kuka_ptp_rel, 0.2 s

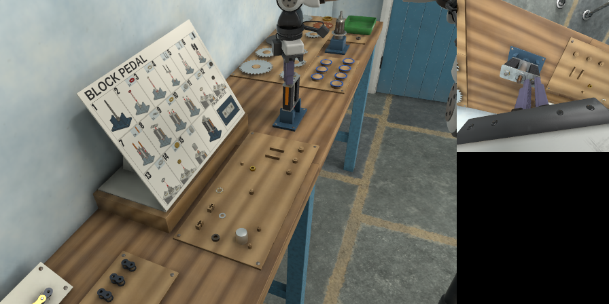R joints 84 105 -95 98 104 -83 160, 667 -301 143, 0 0 -100, -54 84 0, 9. Torso joints 688. Camera 354 624 643, 39 -69 -61, -89 -45 -7

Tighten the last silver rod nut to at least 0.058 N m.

PTP_REL {A1 -0.05, A2 0.07, A3 -0.03, A4 -0.15, A5 0.21, A6 -0.05, A7 2.57}
GRIP(24.2)
